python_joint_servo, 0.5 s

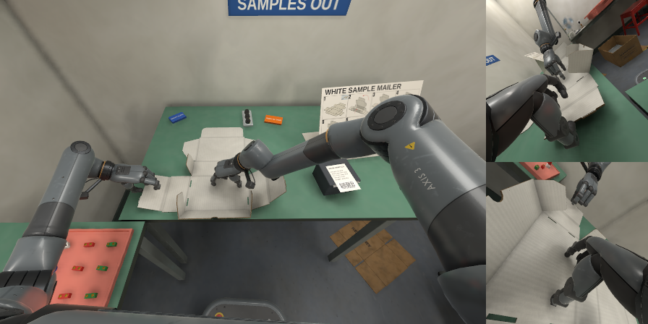R joints 88 25 -127 79 17 7 70, 551 89 19, 10 0 -99, 13 99 2, 56, tips 17 -3 123, 28 95 125, 6 44 75, -13 40 67. L joints 8 39 9 82 91 -91 -87, 500 364 36, 10 -28 -95, -15 94 -29, 32, tips 17 -13 109, 27 -77 109, 6 -44 75, -13 -41 67. Torso joints 678. Base. Head 3 50. Camera 136 5 649, 64 3 -77, 5 -100 0
right.servo_j([1.544, 0.432, -2.212, 1.372, 0.292, 0.131, 1.223])
right.gripper.move(0.056)
right.move_thumb(0.017, -0.003, 0.123)
right.move_index(0.028, 0.095, 0.125)
right.move_middle(0.006, 0.044, 0.075)
right.move_ring(-0.013, 0.040, 0.067)
left.servo_j([0.146, 0.683, 0.152, 1.423, 1.592, -1.597, -1.520])
left.gripper.move(0.032)
left.move_thumb(0.017, -0.013, 0.109)
left.move_index(0.027, -0.077, 0.109)
left.move_middle(0.006, -0.044, 0.075)
left.move_ring(-0.013, -0.041, 0.067)
torso.move(0.678)
base.move(0.000, 0.000, 0.000)
head.move(0.050, 0.872)

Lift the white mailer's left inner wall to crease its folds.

right.servo_j([1.551, 0.407, -2.240, 1.352, 0.302, 0.135, 1.236])
right.gripper.move(0.058)
right.move_thumb(0.017, -0.003, 0.124)
right.move_index(0.028, 0.098, 0.125)
right.move_ring(-0.013, 0.041, 0.067)
left.servo_j([0.132, 0.650, 0.228, 1.603, 1.726, -1.628, -1.336])
left.gripper.move(0.026)
left.move_thumb(0.017, -0.018, 0.107)
base.move(0.000, 0.000, -0.002)
